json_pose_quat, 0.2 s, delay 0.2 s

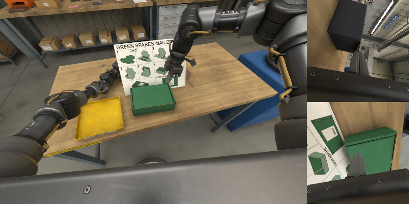R 560 -131 135, -2 17 -99, -100 -10 0, 0. L 833 123 75, 81 -59 0, 0 0 100, 0. Base. Head -5 55. Camera 122 -6 563, 57 -5 -82, -9 -100 0
{"right": {"position": [0.560, -0.131, 0.135], "rotation": [0.057, -0.737, 0.670, 0.064], "gripper": 0.000}, "left": {"position": [0.833, 0.123, 0.075], "rotation": [0.632, 0.630, 0.319, 0.320], "gripper": 0.000}, "base": [0.000, 0.000, 0.000], "head": [-0.089, 0.961]}

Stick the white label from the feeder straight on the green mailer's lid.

{"left": {"position": [0.833, 0.124, 0.098], "rotation": [0.601, 0.652, 0.395, 0.241]}, "head": [-0.088, 0.960]}
